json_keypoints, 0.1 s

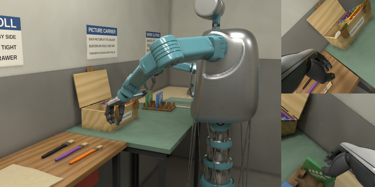R 512 -478 145, 4 13 -99, 100 -7 3, 17, tips 15 31 124, 21 63 126, 5 63 125. L 462 287 111, 6 -3 -100, -94 34 -7, 16, tips 15 -31 124, 21 -63 125, 4 -63 126. Base. Camera -2 1401 465, 29 -94 -18, -96 -29 1
{"right": {"points": [506.8, -493.9, 264.1, 493.5, -476.7, 144.7, 530.7, -479.4, 145.9], "thumb": [15.2, 30.5, 124.2], "index": [21.2, 63.1, 125.8], "middle": [4.6, 62.6, 125.2]}, "left": {"points": [454.5, 290.5, 230.5, 445.2, 293.7, 109.5, 479.4, 281.2, 112.1], "thumb": [14.7, -31.2, 124.4], "index": [21.2, -62.6, 125.4], "middle": [4.3, -62.6, 125.5]}, "base": [0.0, 0.0, 0.000]}

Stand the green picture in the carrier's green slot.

{"right": {"points": [505.7, -493.3, 252.1, 491.9, -476.2, 132.7, 529.7, -478.6, 133.9], "thumb": [15.4, 30.9, 124.3], "index": [21.2, 62.5, 125.3]}, "left": {"points": [454.5, 290.4, 230.4, 445.1, 293.6, 109.5, 479.3, 281.1, 112.0], "thumb": [14.7, -30.9, 124.4], "index": [21.2, -62.8, 125.4], "middle": [4.3, -62.4, 125.7]}}
